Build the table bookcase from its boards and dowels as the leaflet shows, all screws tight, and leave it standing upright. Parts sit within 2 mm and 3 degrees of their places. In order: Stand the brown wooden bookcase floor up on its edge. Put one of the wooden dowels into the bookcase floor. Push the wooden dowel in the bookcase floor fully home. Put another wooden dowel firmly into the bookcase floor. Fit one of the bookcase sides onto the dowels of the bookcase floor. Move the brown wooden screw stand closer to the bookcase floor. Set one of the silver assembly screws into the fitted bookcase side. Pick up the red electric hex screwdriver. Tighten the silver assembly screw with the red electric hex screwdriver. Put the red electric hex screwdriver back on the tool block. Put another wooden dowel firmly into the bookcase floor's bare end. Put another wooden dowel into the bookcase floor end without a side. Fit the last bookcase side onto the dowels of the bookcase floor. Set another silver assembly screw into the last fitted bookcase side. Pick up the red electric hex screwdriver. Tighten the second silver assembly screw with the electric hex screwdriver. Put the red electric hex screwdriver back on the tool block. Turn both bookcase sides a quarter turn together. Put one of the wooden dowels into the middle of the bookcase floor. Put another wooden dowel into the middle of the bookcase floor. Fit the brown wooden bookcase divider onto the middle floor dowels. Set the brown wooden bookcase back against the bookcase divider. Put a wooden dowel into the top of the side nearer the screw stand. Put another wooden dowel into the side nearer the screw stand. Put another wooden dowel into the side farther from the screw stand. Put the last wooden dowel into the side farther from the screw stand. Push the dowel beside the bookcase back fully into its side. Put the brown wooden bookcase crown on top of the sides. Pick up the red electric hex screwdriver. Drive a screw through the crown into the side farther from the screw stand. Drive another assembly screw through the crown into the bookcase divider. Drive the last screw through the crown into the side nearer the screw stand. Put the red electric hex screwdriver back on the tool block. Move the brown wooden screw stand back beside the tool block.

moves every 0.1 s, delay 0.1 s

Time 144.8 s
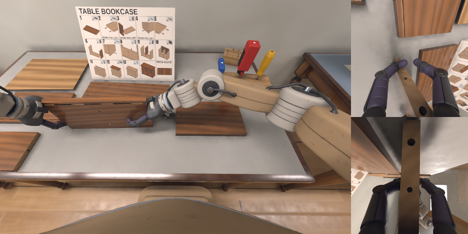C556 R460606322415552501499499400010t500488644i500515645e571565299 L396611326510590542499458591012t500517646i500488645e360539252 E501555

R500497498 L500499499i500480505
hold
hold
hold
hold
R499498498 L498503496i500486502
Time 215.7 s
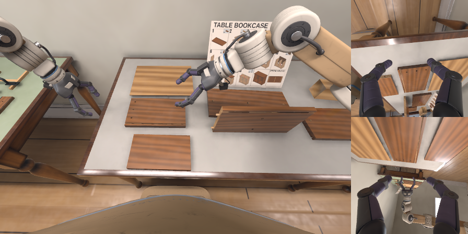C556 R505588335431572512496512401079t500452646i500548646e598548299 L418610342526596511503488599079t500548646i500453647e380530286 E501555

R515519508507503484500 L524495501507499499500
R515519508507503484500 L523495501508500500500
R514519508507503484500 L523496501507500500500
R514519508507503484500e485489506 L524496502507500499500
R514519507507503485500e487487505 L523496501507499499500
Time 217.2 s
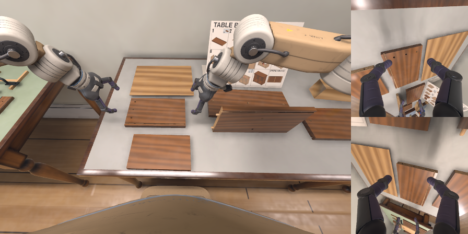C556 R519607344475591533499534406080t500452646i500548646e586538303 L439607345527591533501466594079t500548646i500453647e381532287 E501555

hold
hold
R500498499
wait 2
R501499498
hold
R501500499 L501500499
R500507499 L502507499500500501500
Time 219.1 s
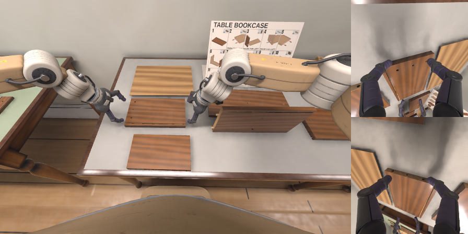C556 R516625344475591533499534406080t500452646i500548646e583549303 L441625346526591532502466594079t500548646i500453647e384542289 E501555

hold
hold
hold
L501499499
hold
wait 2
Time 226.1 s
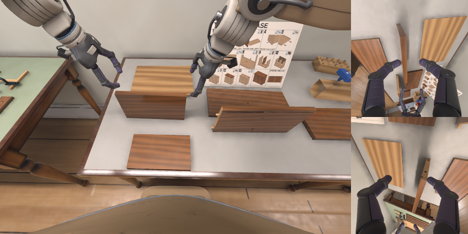C556 R517584346476592532498533405080t500452646i500548647e582516301 L457579342529594517499482598046t500532646i500470646e397511293 E501555

R502484493e500481494 L548504494489499497500
R502484493e500484494 L547504494490499497500
R502485494 L539507494492500498500
R502489494 L525512496495500498500
R501491496 L513515497497500499500
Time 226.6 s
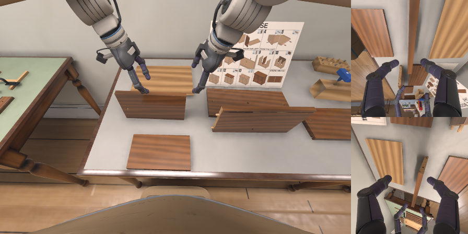C556 R517577344475591532498533405080t500452646i500548647e582509298 L478583340532595502498499600048t500533646i500468646e416513301 E501555

R500493497 L505515498
R500494497 L501511499
hold
hold
hold
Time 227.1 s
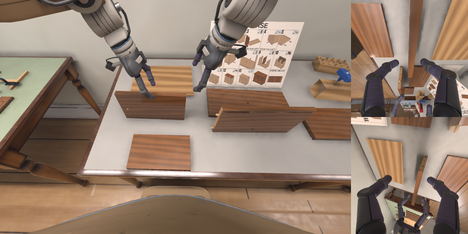C556 R517576343475592532498532405080t500452646i500548647e583508298 L480588340533594501498500600048t500533646i500468646e417516302 E501555

L500499498
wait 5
L499498499
L498499499
L499499499
hold
hold
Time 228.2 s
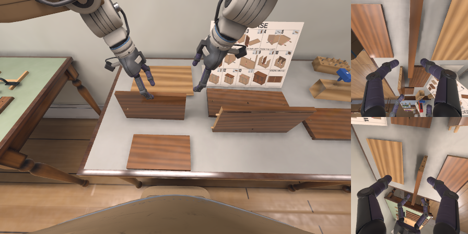C556 R517576343475592532498532405080t500452646i500548647e583508298 L479588340533594501498500600048t500533646i500468646e417516302 E501555

L496506501500502500500
L492513504500505501500
L492517505500505501500
L495518503500504501500
L498517500
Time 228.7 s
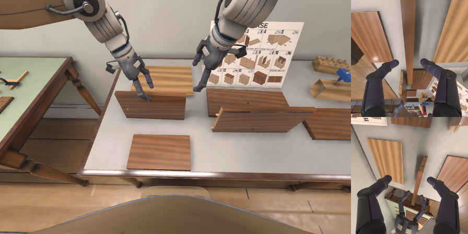C556 R517576343475592532498532405080t500452646i500548647e583508298 L476595342532595498504501600048t500533646i500468646e417519303 E501555

L500513499
L500510498
L500506498
L500502499
L500500499
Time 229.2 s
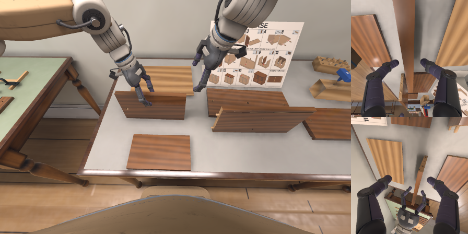C556 R517576343475592532498532405080t500452646i500548647e583508298 L476600342531595498505501600048t500533646i500468646e417523304 E501555

hold
hold
Lt500496500i500505500
hold
Lt500496500
Lt500496500i500504500
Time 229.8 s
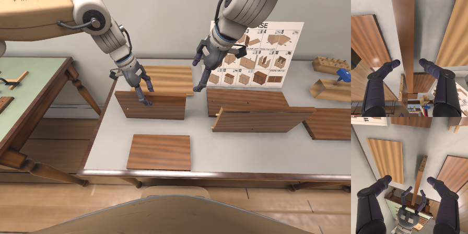C556 R517576343475592532498532405080t500452646i500548647e583508298 L476601342531595498505501600040t500529646i500472646e417523304 E501555

Lt500496500i500504500
Lt500496500i500504500
Lt500496500i500504500
Lt500496500i500504500
Lt500496500i500504500
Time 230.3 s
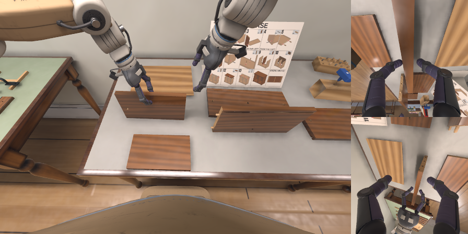C556 R517576343475592532498532405080t500452646i500548647e583508298 L476601342531595498505501600028t500523646i500478646e417523304 E501555

Lt500496500i500504500
Lt500496500i500504500
Lt500496500i500504500
Lt500496500i500504500
Lt500496500i500504500
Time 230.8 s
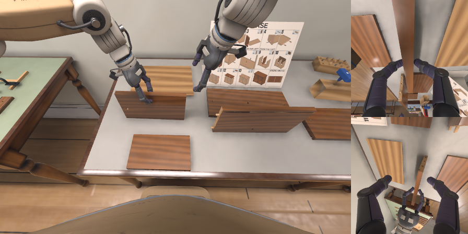C556 R517576343475592532498532405080t500452646i500548647e583508298 L476601342531595498505501600017t500517646i500483646e417523304 E501555

Lt500496500i500505500
Lt500494498i500511496
Lt500479489i500533482
Lt500466478i500548463
Lt500463474i500550457
L500498498t500463474i500551457
hold
Lt500464475
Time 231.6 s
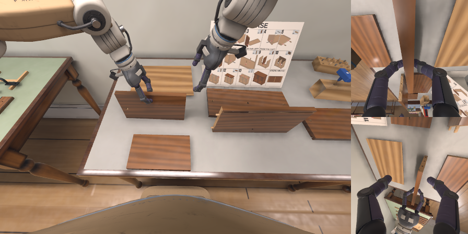C556 R517576343475592532498532405080t500452646i500548647e583508298 L476601342531595498505501600010t500513645i500486646e417523304 E501555

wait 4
L500497499
hold
hold
L500497498
hold
L500494498
L500489498
L500483498
L500478499
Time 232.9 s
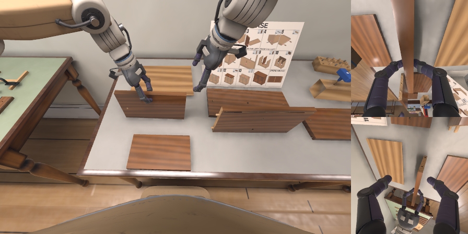C556 R517576343475592532498532405080t500452646i500548647e583507297 L476598342532595498505501600010t500513645i500486646e417521303 E501555

L500470499
L500464498
L500464498
L500472498
L500480498
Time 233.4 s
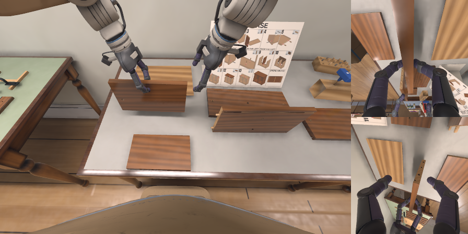C556 R517576343475592532498532405080t500452646i500548647e583507298 L476583342532595498505500600010t500513645i500486646e419512301 E501555

L500491498
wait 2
L500497498
hold
L500498498
hold
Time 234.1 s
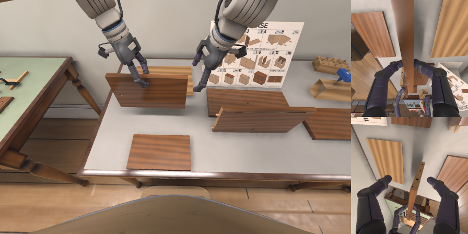C556 R517576343475592532498532405080t500452646i500548647e583507297 L476580342531595498505501600010t500513645i500486646e419511300 E501555

hold
hold
B500498500
B501489500
B502476500
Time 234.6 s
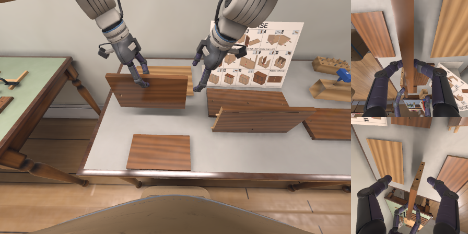C556 R518575343476592532499532405080t500452646i500548647e584507298 L477581342532595498505500600010t500513645i500486646e421511301 E501555

R504499499 B503463500
B505453500
B506444500
B505440500
B506435500
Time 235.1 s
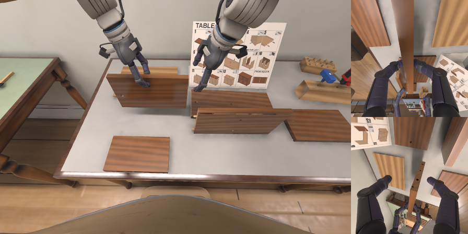C556 R518576343476592532498532405080t500452646i500548647e583508297 L477581342532595498505501600010t500513645i500486646e420511300 E501555

B506438500
B505440500
B505446499
B504456499
B503467500
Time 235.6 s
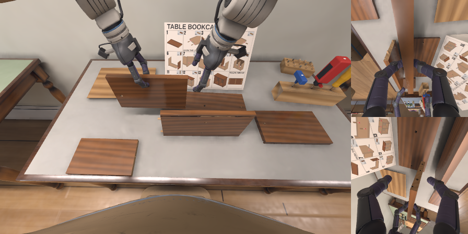C556 R517576343475592532498532405080t500452646i500548647e581507297 L476580342531595498505501600010t500513645i500486646e418511300 E501555

B502480500
hold
hold
hold
hold
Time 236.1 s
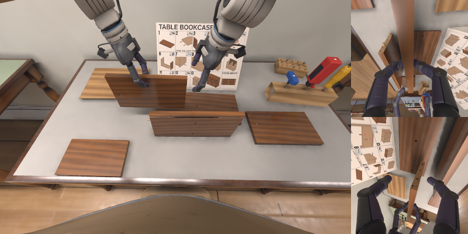C556 R517575343476592532498532405080t500452646i500548647e583507298 L476581342532595498505501600010t500513645i500486646e420511301 E501555

hold
hold
hold
R503493497499500502500t500502500i500498500 L499486497500503500500
R507488496498499505500t500512500i500488500 L499473495500506500500e510479492
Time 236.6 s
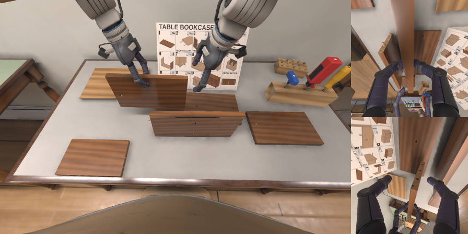C556 R518575343475592531498532405080t500452646i500548647e584507297 L476579342531595497506501600010t500513645i500486646e420510300 E501555

R514483493497498508500 L500458493500510500500e515466485
R520481490496498511500i500488500 L499448490500513500500e522463482
R526483488495498512500t500502500i500498500 L498445488500515500500
R530487487495498512500t500511498i500483497 L497446485500516500500
R532492486495498511500t500505500i500495500 L496450482500517500500
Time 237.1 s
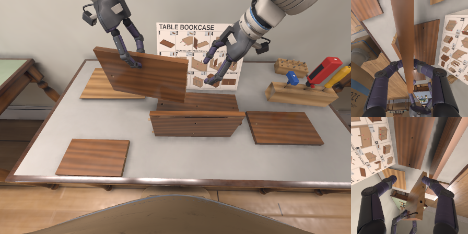C556 R528567338457587524496525403052t500465646i500534646e603510291 L475554337530595490530500595010t500513645i500486646e430492290 E501555

R533497484495498510500t500504500i500496500 L495454478500518500500
R532502484496498510500 L493461475500518501500
R532506485496498510500 L492468472500519501500
R531510485496498509500 L491477471499519500500
R530513486496498508500 L491485471499519500500t500465476i500551456
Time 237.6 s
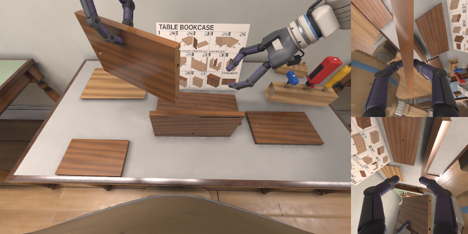C556 R545568331441579516495517402044t500469646i500529646e624521279 L472535325525595481560500580010t500513645i500486646e436479278 E501555

R528517486496498508500 L491493471499519500500
R526520487496498508500 L491500470500519500500
R524522488497499507500 L492509470500519500500
R522524489497499507500 L492517471499519500500
R520526490497499507500 L492525472499519500500
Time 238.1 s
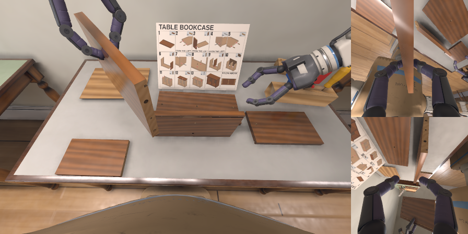C556 R559580324429570510496510401044t500469646i500529646e634532267 L468538309517595474584501554010t500513645i500486646e427474271 E501555

R518528491497499506500 L492532474500518500500e475510512
R516530492498499506500 L493539476500518500500e476515518
R514531493498499506500 L494544479500517500500e482517519
R512532493498499505500 L495547481500516500500e488518519
R511532494498499505500 L496548484500514500500e494519520
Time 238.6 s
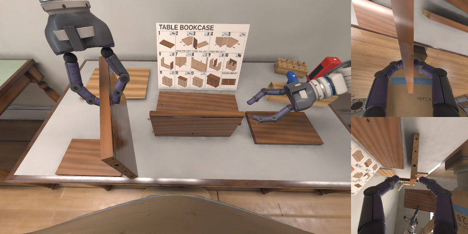C556 R568597321422562505497505400044t500469646i500529646e637539262 L465561298507595470597501524010t500513645i500486646e415482280 E501555

R509534494498499505500 L496550487499513499500e500520522
R507533496498500505500 L497549491500512499500e505521522
R505533497498500504500 L498548492500511499500e509522522
R504531496498499504500 L499546493500510500500e513522521
R498523497 L504536495501507500500e516520518
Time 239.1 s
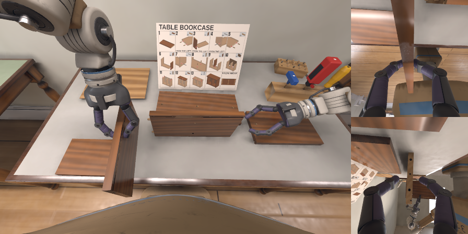C556 R572615319416554501499500400044t500469646i500529646e634547265 L464589293500595468600501502010t500513645i500486646e418494291 E501555

R492515498500500502500 L510527497501504499500e517519515
R489507498 L512518498e515515511
R490501499 L510511499e514509506
R493498499 L506503499e508504503
R497498499 L501499499e503502501
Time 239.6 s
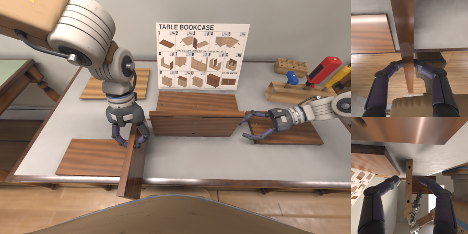C556 R568620318415553501499500400044t500469646i500529646e633550267 L469599292499595468600501498010t500513645i500486646e425500296 E501555

hold
hold
hold
hold
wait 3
L499497500
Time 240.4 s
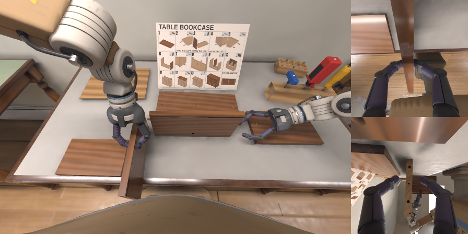C556 R568619318415553501499500400044t500469646i500529646e633550267 L469599292499595468600500499010t500513645i500486646e425500296 E501555

hold
hold
hold
R489498499 L499498499
R479498499
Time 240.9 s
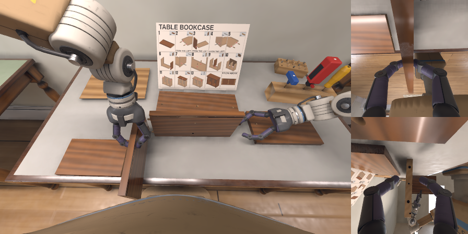C556 R566619318415553501499500400044t500469646i500529646e633550267 L469599292499595469600500499010t500513645i500486646e425500296 E501555

R471499499
R468498500
R469499499e493503510
R472498500
R474498500
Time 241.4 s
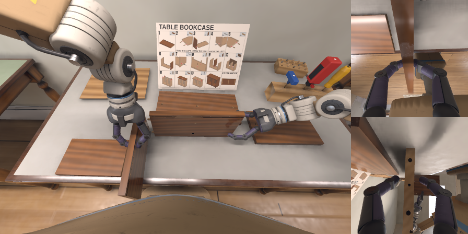C556 R551620319415553500499500400044t500469646i500529646e630552271 L469599292499595469600500499010t500513645i500486646e425500296 E501555

R478499499
R482498499
R486498499
R489498499
R491499499
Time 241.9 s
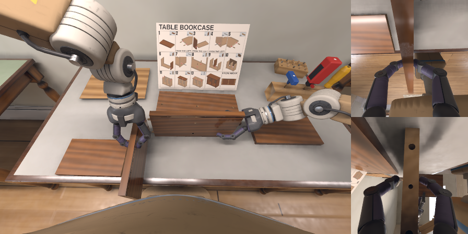C556 R542620319415553501499500400044t500469646i500529646e628554274 L469599292499595469600500499010t500513645i500486646e425500296 E501555

hold
R498498499
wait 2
R499499499500500499500
hold
Rt500505500i500496500
hold
Rt500505500i500496500
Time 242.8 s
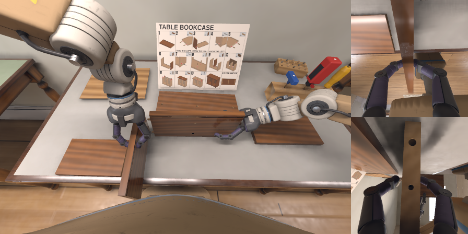C556 R541620319415553501499500400040t500471646i500528646e627554274 L469599292499595469600500499010t500513645i500486646e425500296 E501555

Rt500505500i500496500
Rt500505500i500496500
Rt500505500i500496500
Rt500505500i500496500
Rt500505500i500496500
